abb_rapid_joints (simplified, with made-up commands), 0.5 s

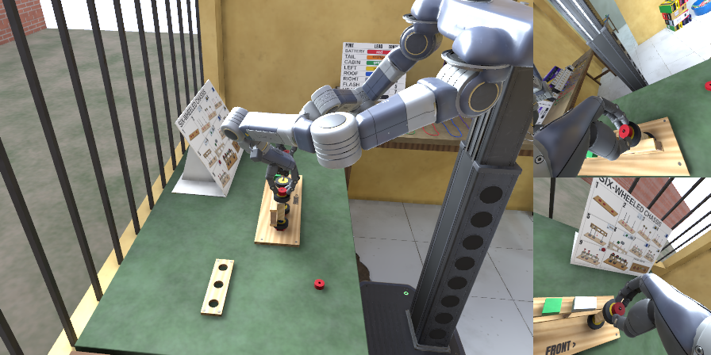R joints 28 36 -79 102 -4 -105 82, 465 -110 151, 3 -2 -100, 83 -56 3, 19, tips 15 29 124, 24 64 125, 6 64 125, -10 43 56, -22 42 51. L joints 19 74 -93 51 109 -102 -128, 465 118 150, -3 -1 -100, 95 31 -3, 19, tips 14 -30 124, 24 -64 125, 6 -64 125, -10 -43 56, -22 -42 51. Torso joints 680. Base. Camera 423 1048 776, 8 -84 -53, -99 -10 1
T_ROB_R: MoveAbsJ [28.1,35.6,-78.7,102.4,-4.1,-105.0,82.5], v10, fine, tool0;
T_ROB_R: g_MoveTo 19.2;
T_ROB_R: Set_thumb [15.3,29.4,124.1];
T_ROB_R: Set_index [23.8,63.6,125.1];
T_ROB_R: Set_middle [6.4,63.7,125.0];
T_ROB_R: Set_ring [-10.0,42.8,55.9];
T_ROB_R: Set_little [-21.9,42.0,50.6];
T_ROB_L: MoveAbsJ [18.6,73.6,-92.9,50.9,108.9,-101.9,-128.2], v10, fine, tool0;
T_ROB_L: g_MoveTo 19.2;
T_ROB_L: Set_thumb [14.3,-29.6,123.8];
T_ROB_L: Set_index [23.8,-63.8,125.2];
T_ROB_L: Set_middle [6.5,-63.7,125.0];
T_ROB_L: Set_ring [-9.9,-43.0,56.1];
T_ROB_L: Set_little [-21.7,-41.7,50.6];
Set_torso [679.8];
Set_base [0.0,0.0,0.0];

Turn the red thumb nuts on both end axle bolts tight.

T_ROB_R: MoveAbsJ [43.6,37.3,-88.7,108.8,3.8,-88.9,62.6], v150, fine, tool0;
T_ROB_R: g_MoveTo 29.3;
T_ROB_R: Set_thumb [15.0,23.6,124.3];
T_ROB_R: Set_index [24.0,69.2,125.1];
T_ROB_R: Set_middle [6.4,69.2,125.2];
T_ROB_R: Set_ring [-10.1,43.1,55.8];
T_ROB_R: Set_little [-21.6,42.0,50.6];
T_ROB_L: MoveAbsJ [28.3,71.3,-91.0,59.6,110.8,-91.2,-108.4], v80, fine, tool0;
T_ROB_L: g_MoveTo 29.4;
T_ROB_L: Set_thumb [14.7,-23.6,124.2];
T_ROB_L: Set_index [24.0,-69.2,125.4];
T_ROB_L: Set_middle [6.5,-69.3,125.4];
T_ROB_L: Set_ring [-9.9,-42.0,56.1];
T_ROB_L: Set_little [-21.4,-41.7,50.6];
